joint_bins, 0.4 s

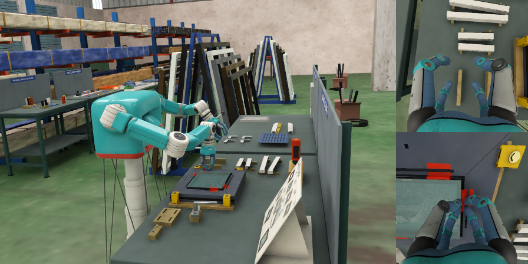R joints 65 11 -64 82 65 -96 34, 408 11 82, -4 -1 -100, 73 68 -4, 7, tips 0 -8 124, 14 0 123, 0 13 124, -9 0 123. L joints 22 67 -23 132 -135 81 9, 442 339 177, 58 -1 -81, 57 -70 42, 60, tips 0 37 123, 37 0 123, 0 -36 123, -37 0 123. Torso joints 537. Base. Camera 772 -1847 712, -21 95 -22, 98 20 -5

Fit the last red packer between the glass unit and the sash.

128 128 128 127 128 129 128 0 128 128 128 128 128 128 128 128 128 128 128 128 128 128 128 128 128 128 128 121 128 128 128 128 128 128 128 128 128 128 128 128 128 128 128 128
